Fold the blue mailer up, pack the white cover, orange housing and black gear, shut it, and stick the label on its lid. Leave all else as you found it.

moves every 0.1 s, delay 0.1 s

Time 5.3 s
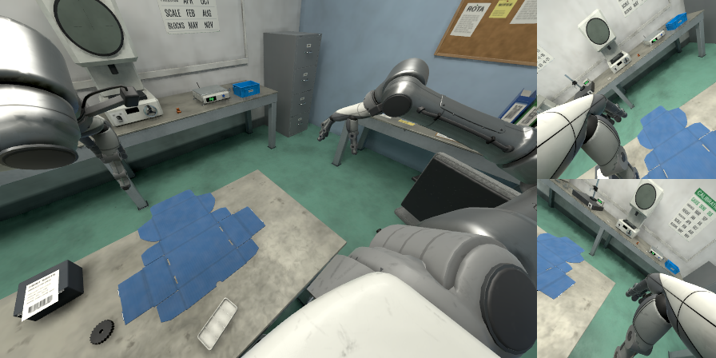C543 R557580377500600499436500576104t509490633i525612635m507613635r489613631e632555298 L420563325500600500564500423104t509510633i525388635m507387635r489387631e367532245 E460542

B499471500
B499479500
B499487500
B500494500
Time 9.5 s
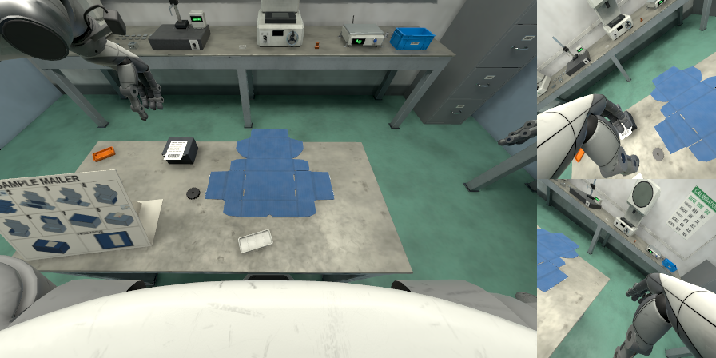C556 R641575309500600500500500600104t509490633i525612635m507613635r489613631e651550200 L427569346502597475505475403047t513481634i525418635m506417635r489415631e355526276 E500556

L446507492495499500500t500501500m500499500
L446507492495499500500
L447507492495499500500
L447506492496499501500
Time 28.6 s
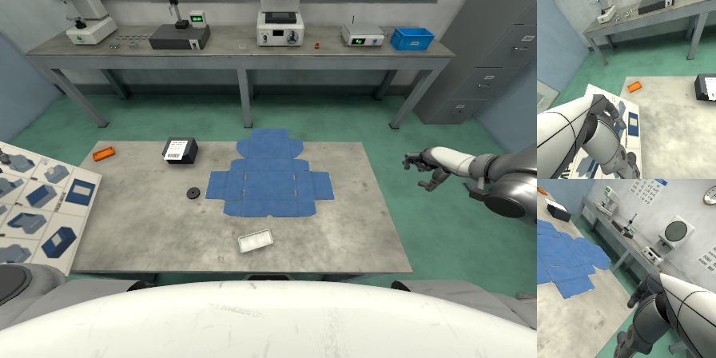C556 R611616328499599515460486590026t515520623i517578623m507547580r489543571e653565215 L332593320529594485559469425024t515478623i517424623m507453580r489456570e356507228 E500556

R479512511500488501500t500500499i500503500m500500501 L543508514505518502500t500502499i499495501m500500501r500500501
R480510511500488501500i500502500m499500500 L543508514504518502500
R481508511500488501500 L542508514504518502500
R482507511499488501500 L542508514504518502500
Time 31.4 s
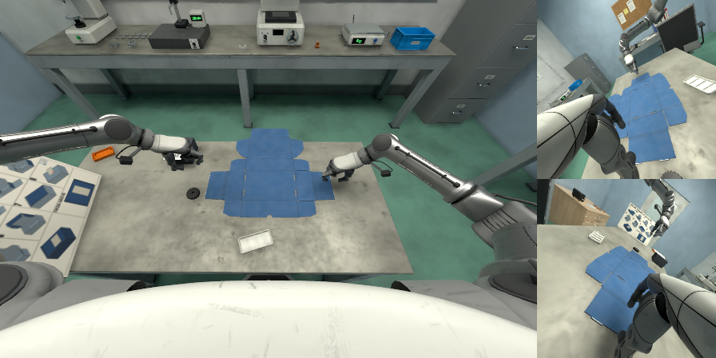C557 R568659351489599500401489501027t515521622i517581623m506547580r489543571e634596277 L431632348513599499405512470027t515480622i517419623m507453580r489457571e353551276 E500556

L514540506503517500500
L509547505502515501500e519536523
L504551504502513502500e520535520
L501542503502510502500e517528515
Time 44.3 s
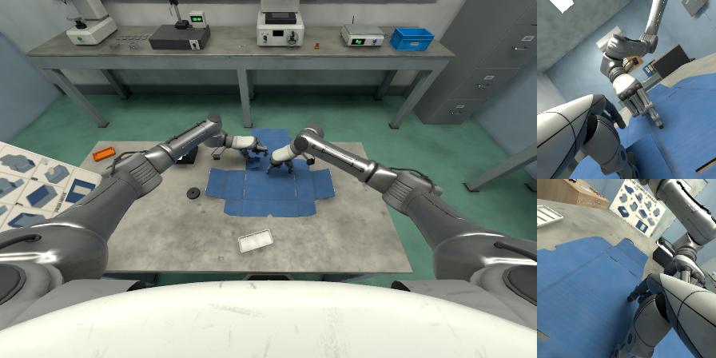C556 R512666368499600501400499500058t510501634i516603636m507547578r489543569e596606307 L490658384553585499415553501028t515481622i517419623m507453580r489457571e411598315 E500556

L479482500
L476486500499500501500t500499500
L476490501500500504500
L477492501500500506500
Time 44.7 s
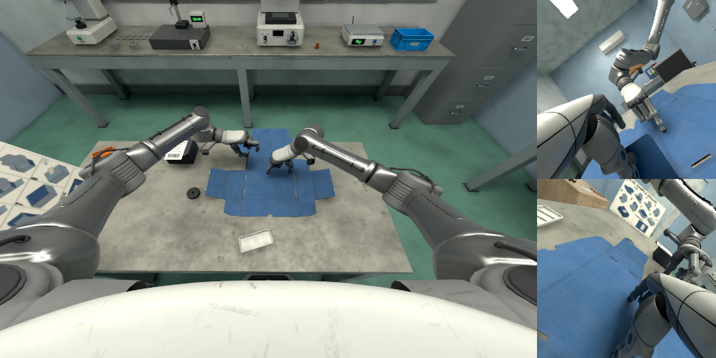C556 R513666368499600501400499500058t510501634i516603636m507547579r489543569e596606307 L481651384554584499416554500028t515480623i517419623m507453580r489457571e402595314 E500556

L483482499499499510500
L493470496499497514500e473463503
L499474488499492513500
L502487479499486509500
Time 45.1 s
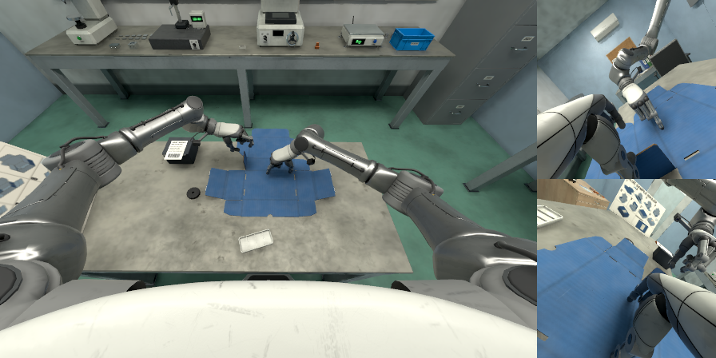C556 R513666368499600501400499500058t510501634i516603637m507547579r489543569e596606307 L475642383539592501408539497028t515480623i517419623m507453580r489457571e393585313 E500556

L503497474499483506500
L504500474499482504500
Rr500500501 L503502479499483503500
L503500482499487501500
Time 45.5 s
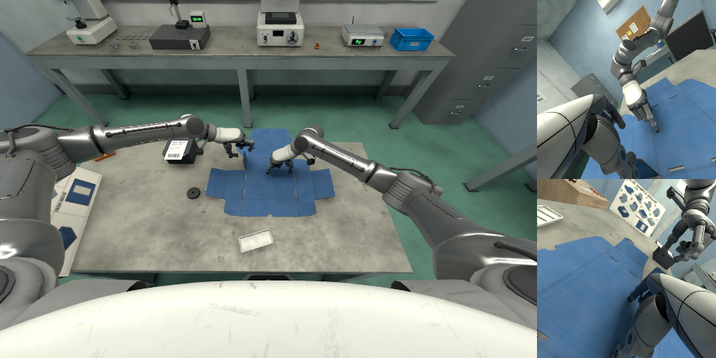C556 R513666368499600501400499500058t510500634i516603636m507547579r489543569e596606307 L475641373529595508409530473028t515480623i517419623m507453580r489457571e379571309 E500556

L504500482499490500500
L507501478499490501500e487532477
L506502475499486502500e488554466
L505502475499482503500e493561462
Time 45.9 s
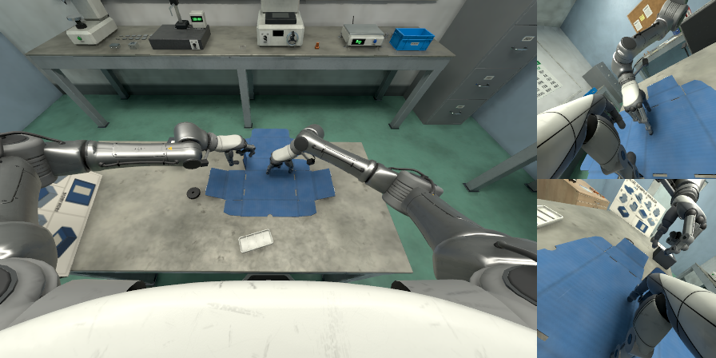C556 R513666368499600501400499500058t510500634i516603636m507547579r489543570e596606307 L477641364526596511414528458028t515480623i517419623m507453580r489457571e374570304 E500556

L503502476499480503500
L504502476500480503500
L506503475499481503500
L512504474499481503500
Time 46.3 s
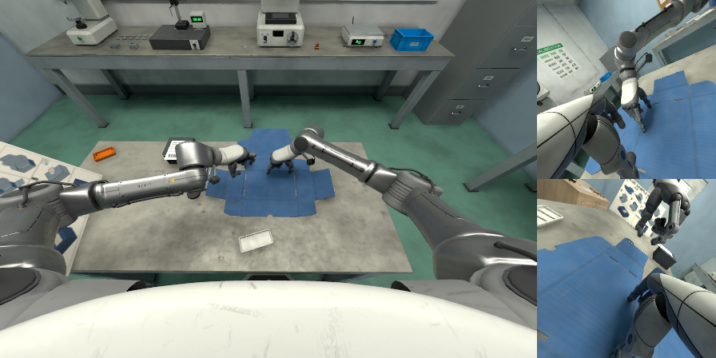C556 R513666368499600501400499500058t510500634i516603636m507547579r489543570e596606307 L478641353518597515428524435028t515480623i517419623m507453580r489457571e373593289 E500556

L519507472498481504500
L526509470498481504500
L531510469498481503500
L534511468497480503500e555546493
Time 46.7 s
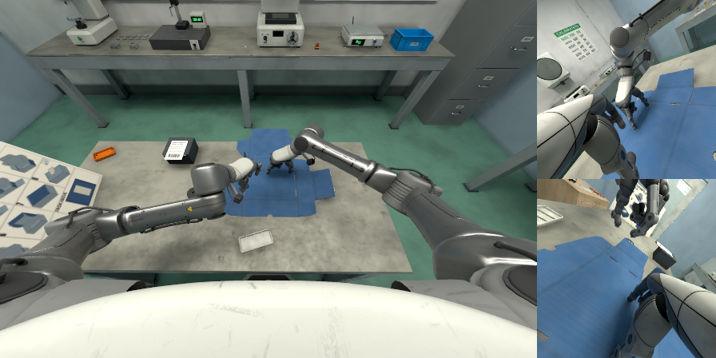C556 R513666368499600501400499500059t510500634i516603636m507547579r489543570e596606307 L487643340511598517447520417028t515480623i517419623m507453580r489457571e384613282 E500556

L535511467497480503500e560541493
L535511467497481503500
L534513468497481503500
L529521473496484503500
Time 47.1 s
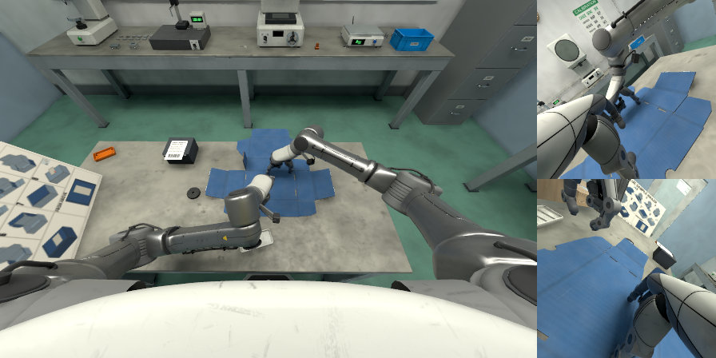C556 R512666368499600501400499500059t510500634i516603636m507547579r489543570e596606307 L501647326505599516472516405028t515480623i517419623m507453580r489457571e408630278 E500556

L519536482495488503500e531517482
L508539491495493502500
L502522497
L500506500
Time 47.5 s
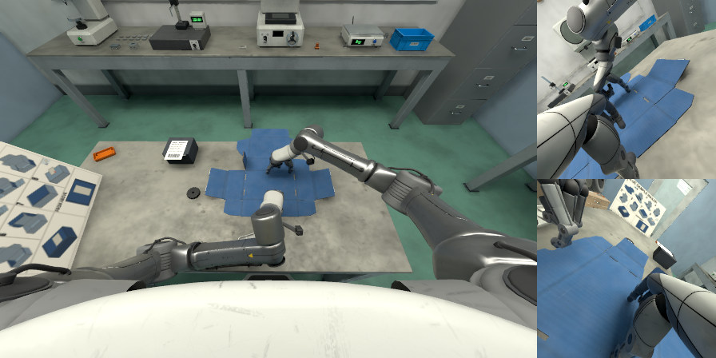C556 R512666368500600501400500500058t510501634i516604636m507547579r489543570e595606307 L508660319500599510487510401028t515480623i517419623m507453580r489457571e422638271 E500556

hold
hold
hold
L501512502
L502522503500499500500
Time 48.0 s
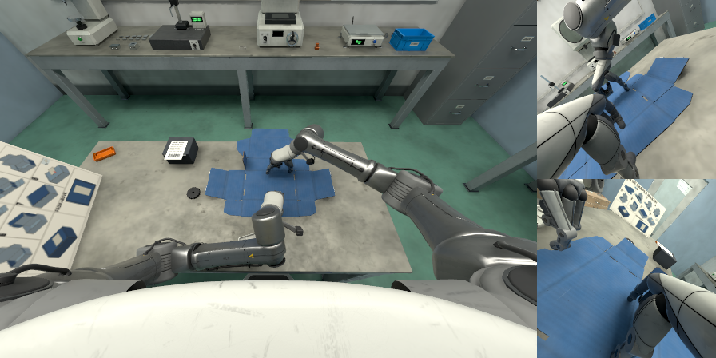C556 R512666368500600501400500500058t510501634i516604636m507547579r489543570e596606307 L508660319500599510487510401028t515480623i517419623m507453580r489457571e423638270 E500556

L502522503
L501516503
L500509506e497498504
L499503510
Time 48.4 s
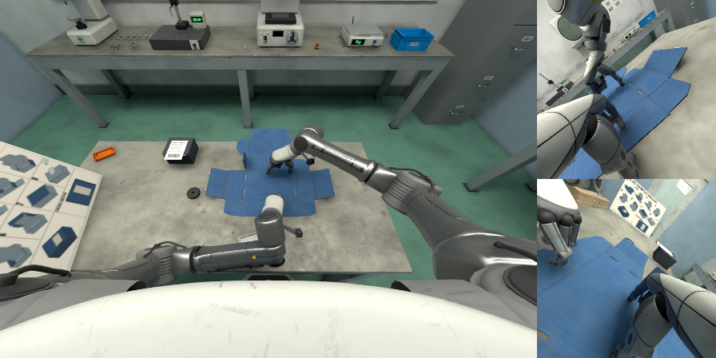C556 R512666368500600501400500500058t510501634i516604636m507547579r489543570e596606307 L509669320500599510488510401028t515480622i517419623m507453580r489457571e422639268 E500556

L499503512
L499502512
L500502508
L499502505t501495500
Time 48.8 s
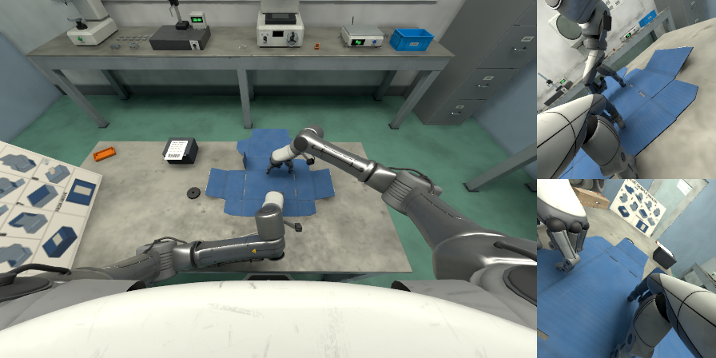C556 R512666369500600501400500500058t510501634i516604636m507547579r489543570e595606308 L509668324500600510488510401032t514484622i517419623m507453580r489457571e422638271 E500556

L498501503t501493500
L498499503t501492500
L499497503t501491500
L499495503501501500500t502490500
L499493503504503500500t502489499
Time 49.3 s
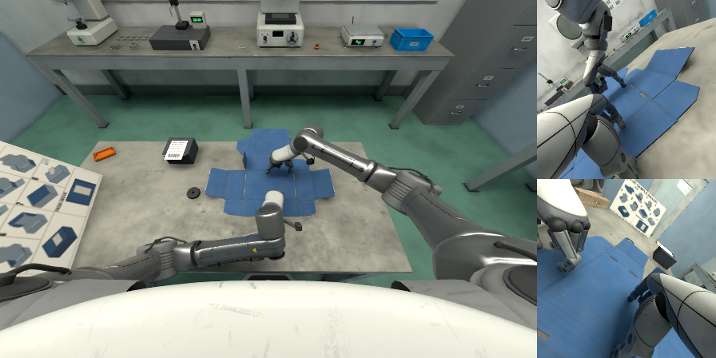C556 R512666369500600501400500500058t510501634i516604636m507547579r489543570e595606308 L509668324500600510488510401033t514485623i517419623m507453580r489457571e422638271 E500556

L500491503508504501500t502488498
L501489504512505501500t502487498
L501489504513506501500t503486497
R504517497 L500494504508505501500t503484497
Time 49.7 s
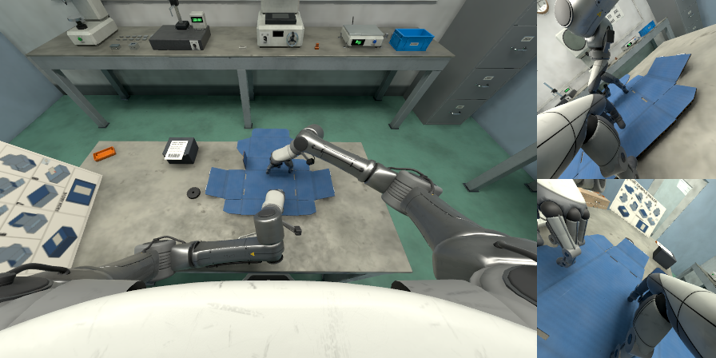C556 R512666369500600501400500500058t510501634i515604636m507547579r489543570e595606308 L509664325500598520483520403034t514486623i517419623m507453580r489457571e421638272 E500556

Lt503482497
L500499505t503481496
Lt504480496
L500499505502501500500t504479495e498497505
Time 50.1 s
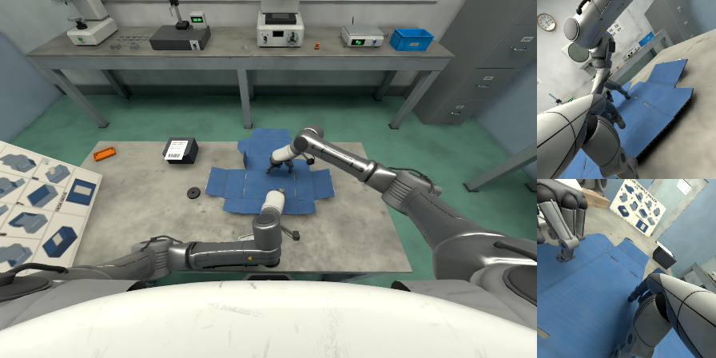C556 R513666369500600502400500501059t510501634i515604636m507547579r489543570e596606308 L509663325500596526479526406034t514486623i517419623m507453580r489457571e419637272 E500556

L500498506505502500500t504478495e494496506
L499497507508504501500t504478495
L499497506509506502500t501493499
L499496502510506502500t498510503
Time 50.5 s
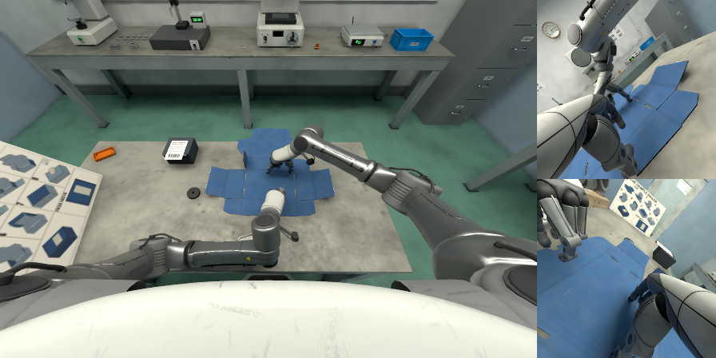C556 R512666369500600501400500501059t510500634i515604636m507547579r489543570e596606307 L509662326500595532476531408014t517466619i517419623m507453580r489457571e417636273 E500556

L500495502512506502500t497514503
L501494502515507502500
L502492503515507503500e491493508
L502491505513506503500e493493511
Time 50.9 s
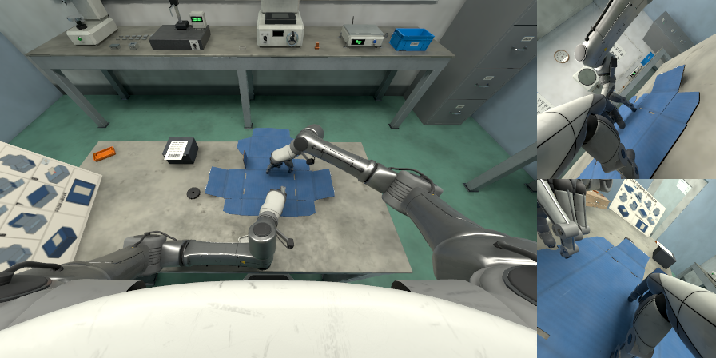C556 R513666369500600501400500501059t510500634i515604636m507547579r489543570e596606307 L509659328501587549466546418025t515477622i517419623m507453580r489457571e413634274 E500556

L501490509509504502500
L500490511504502501500
L500490515502501500500
L501491518
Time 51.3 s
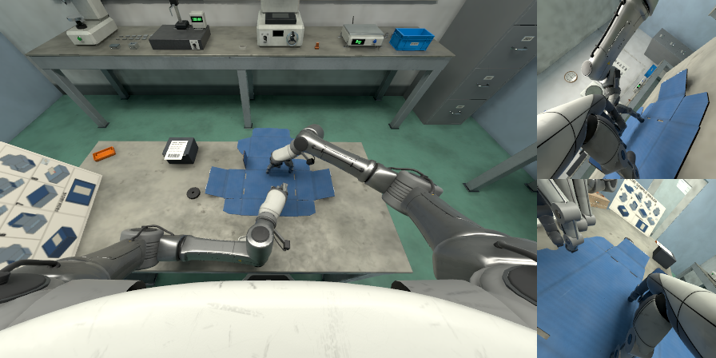C556 R513666368500600501400500501059t510500634i515604636m507547579r489543570e596606307 L510655331501579561459556428027t515479622i517419623m507453580r489457571e411631279 E500556

L501492520e501493514
L501493521499500500500e501492515
L500498523498499500500e501493513
L500503524496498499500e503494511
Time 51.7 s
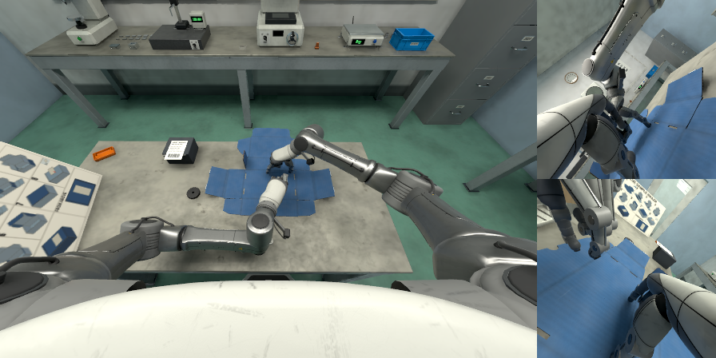C556 R512666368500600501400500501059t510500634i515604636m507547579r489543570e596606307 L510651340501579561459556428027t515479622i517419623m507453580r489457571e411629284 E500556

L500507523494498498500
L500510521494498498500
L499511518494497498500
L500511514493497498500
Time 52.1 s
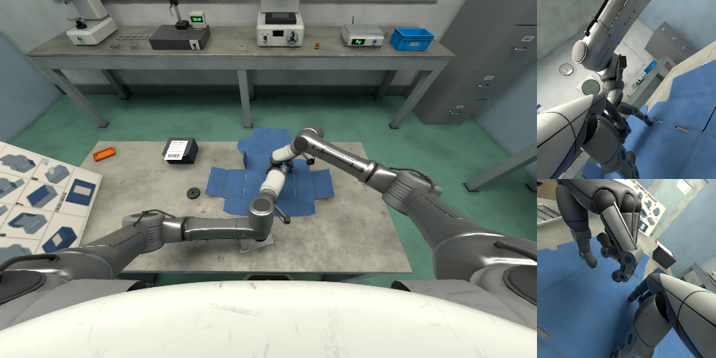C556 R512666368500600501400500501059t510500634i515604636m507547579r489543570e596606307 L510654349501584555463551423027t515479622i517419623m507453580r489457571e413627288 E500556

L500507508
hold
hold
L500501500
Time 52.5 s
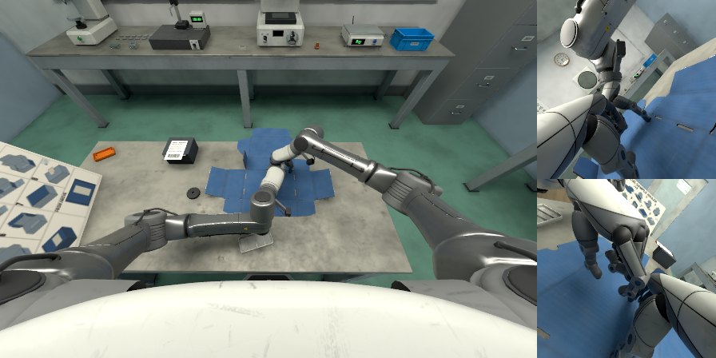C556 R512666368500600501400500501059t510500634i515604636m507547579r489543570e596606307 L510657353501587550466547419027t515479622i517419623m507453580r489457571e414627288 E500556

hold
hold
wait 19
L499494487495498500500e501501499
L498488473490495499500e503505495
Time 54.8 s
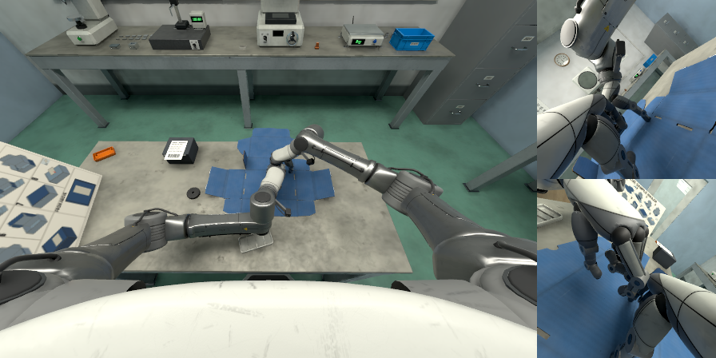C556 R513666368500600501400500501059t510500634i515604636m507547579r489543570e596606307 L510657353501587550466547419027t515479622i517419623m507453580r489457571e414627288 E500556

L499490465487494498500e507510488
L499496461486493498500e509513484
L498500459485493498500e511514481
L498503460484493499500e512514480
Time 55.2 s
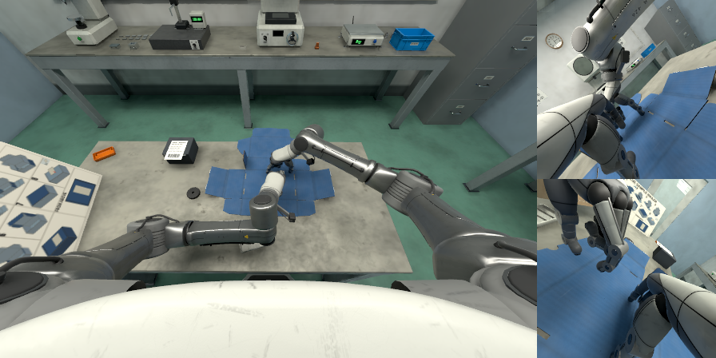C556 R513666368500600501400500501059t510500634i515604636m507547579r489543570e596606307 L509654341501593537472535411027t515479622i517419623m507453580r489457571e416630284 E500556

L497512463484492499500e512514478
L498521468486493500500
L499525481491496500500
L500525495
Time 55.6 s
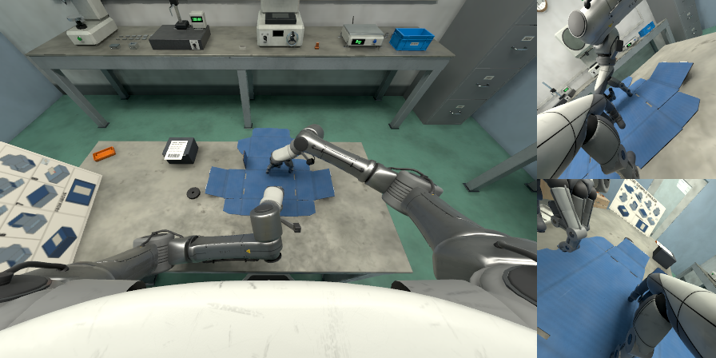C556 R512666369500600502400500501059t510500634i515604636m507547579r489543570e596606307 L508659322500599513484513402027t515479622i517419623m507453580r489457571e420636274 E500556

L500521501
L499516503
L500509506
L500503509e500497507
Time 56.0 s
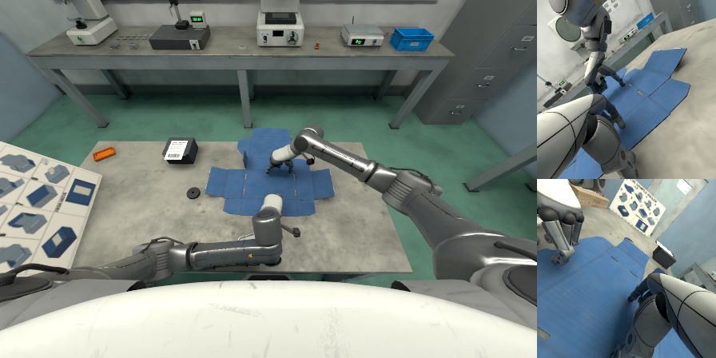C556 R512666368500600501400500501059t510500634i515604636m507547579r489543570e596606307 L508668321500599510485510402027t515479622i517419623m507453580r489457571e420638270 E500556

L500501511t500500501e500496509
L500501512e501497508
L500501508
L499501505t501496501
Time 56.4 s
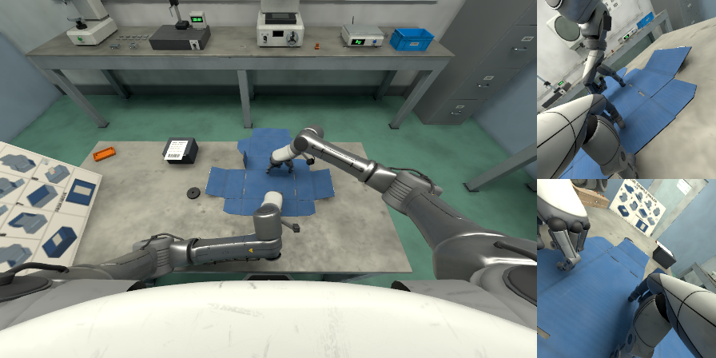C556 R512666369500600502400500501059t510500634i515604636m507547579r489543570e596606307 L508669324500600510485510402031t514483621i517419623m507453580r489457571e420637273 E500556

L498500504t501494501
L498498503t501493501
L498497503t501491501
L499496503t502490500
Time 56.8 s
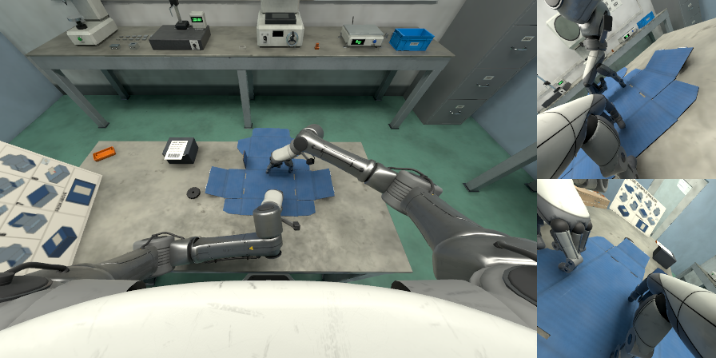C556 R512666369500600502400500501059t510500634i515604636m507547579r489543570e595606307 L508668325500600509486509401033t514485623i517419623m507453580r489457571e420636274 E500556

L499493502504501500500t502489499
L500491502506503501500t502488498
Lt502487497
L499497503502501500500
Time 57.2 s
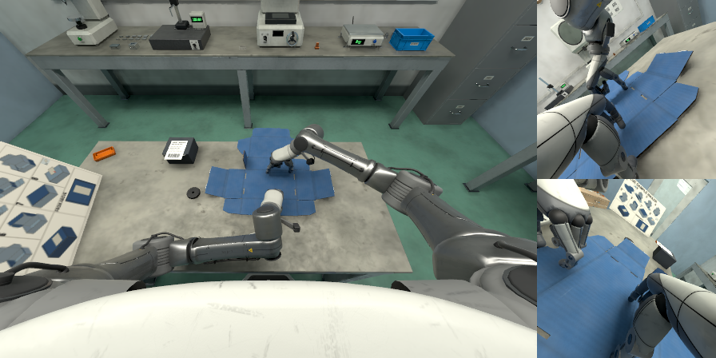C556 R512666369500600502400500501059t510500634i515605636m507547579r489543570e596606307 L508666325500599514484514402032t514484624i517419623m507453580r489457571e420636274 E500556

Lt503486497
Lt503485496
L500499504501501500500
L500497502507504501500t503484496
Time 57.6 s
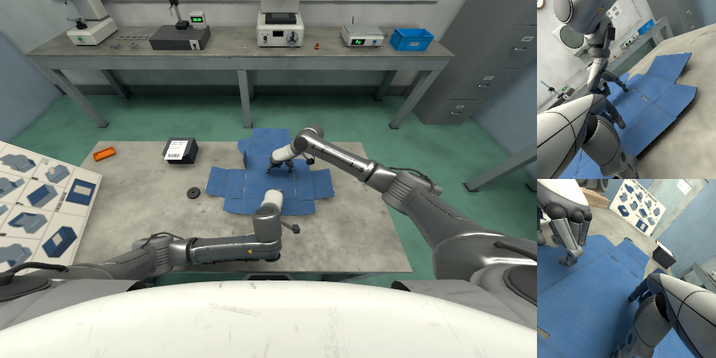C556 R513666369500600502400500501059t510500634i515604636m507547579r489543570e596606307 L508665325500599515483515403032t514484623i517419623m507453580r489457571e419636274 E500556

L501494500514507501500
L501492500517508502500t503483496e487495503
L502492501517508502500t503483496e488494506
L502491502516507502500e490494506
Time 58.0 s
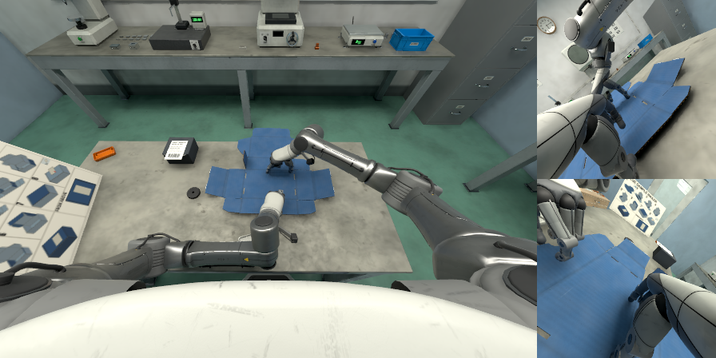C556 R513666369500600502400500501059t510500634i514604636m507547579r489543570e596606307 L508664324500596528477527406030t514482622i517419623m507453580r489457571e416635274 E500556

L502490503515507502500t503483497
L502488506513507503500t503483497
L501488505512506503500t499506502
L501487506510504502500t498512503
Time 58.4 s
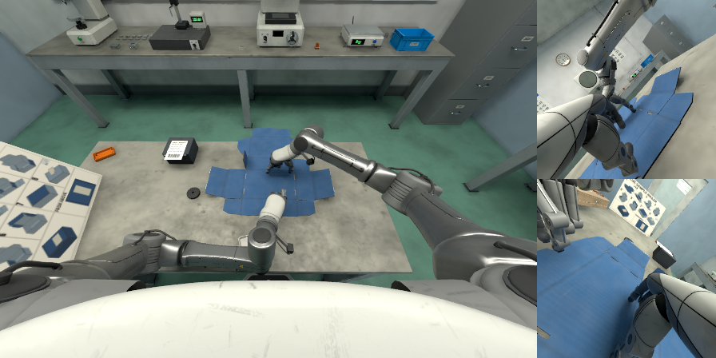C556 R512666369500600501400500501060t510500634i515604636m507547579r489543570e596606307 L509659325501587550465547419014t517466619i517419623m507453580r489457571e413633276 E500556

L501489506507503501500t498512503
L501493505504502501500
hold
Lt500501500
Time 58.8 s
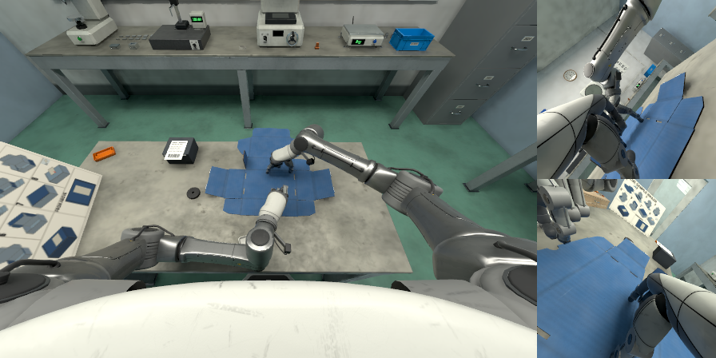C556 R513666368500600501400500501060t510500634i515604636m507547579r489543570e596606307 L510654328501580560460555427026t515478622i517419623m507453580r489457571e411631279 E500556

Lt500501500
hold
L499502497494497499500e502501499
L498504495488495498500
L499505494486494497500
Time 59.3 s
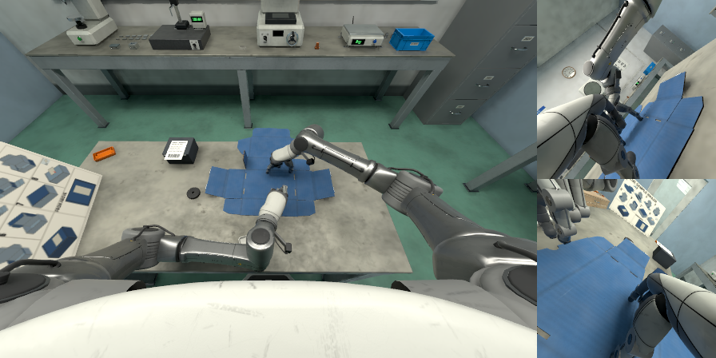C556 R513666368500600501400500501060t510500634i515604636m507547579r489543570e596607307 L509655327501584555462551423027t515479622i517419623m507453580r489457571e412632278 E500556

L499504494486493497500
L498504493485493498500
L498505494485493498500
L499507494486494498500e509505496
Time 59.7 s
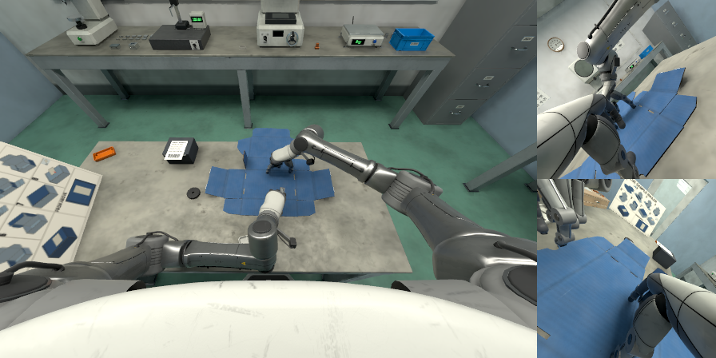C556 R513666369500600502400500501060t510500634i515604636m507547579r489543570e596606307 L508657323500594535473534410027t515479622i517419623m507453580r489457571e415635274 E500556

L498510495486494498500
L498515497486493498500
L498521498487493499500
L499522500492496500500
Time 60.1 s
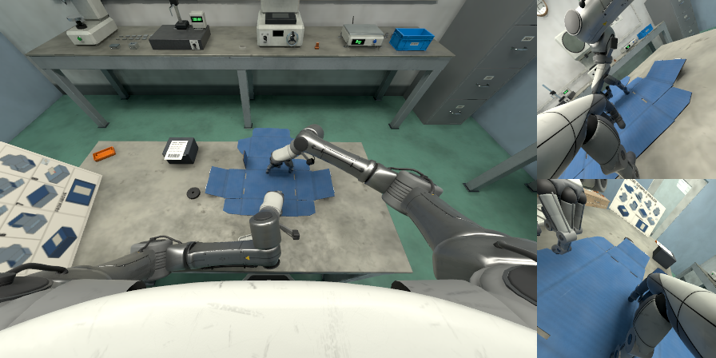C556 R513666368500600501400500501060t510500634i515604636m507547579r489543570e596606307 L508663320501599515483515403027t515479622i517419623m507453580r489457571e419637271 E500556

L500518503
L500510506e499498504
L500504509500500500500
L500503512
